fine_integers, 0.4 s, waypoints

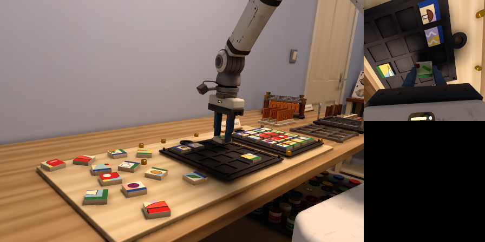R 601 -109 65, 1 0 -100, 100 -6 1, 41. Base. Camera -15 506 292, 79 -58 -21, -58 -81 6
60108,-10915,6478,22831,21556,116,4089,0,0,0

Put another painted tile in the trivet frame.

59921,-14603,5237,20680,23460,44,3189,1,0,0
